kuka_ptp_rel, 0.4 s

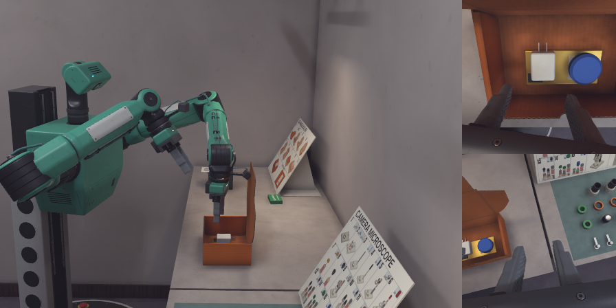R joints 121 64 -86 118 -92 90 -137, 551 -316 345, 58 0 -81, 15 -98 10, 34. L joints 111 8 -111 87 112 -73 76, 578 -48 105, 0 -1 -100, 7 -100 1, 66. Torso joints 477. Base. Camera 968 -1653 757, -21 94 -26, 98 22 2

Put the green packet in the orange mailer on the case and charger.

R: PTP_REL {A1 -0.06, A2 0.04, A3 -0.03, A4 -0.01, A5 -0.04, A6 -0.06, A7 -0.04}
L: PTP_REL {A1 1.26, A2 13.51, A3 -0.54, A4 12.83, A5 -4.01, A6 0.22, A7 -13.62}
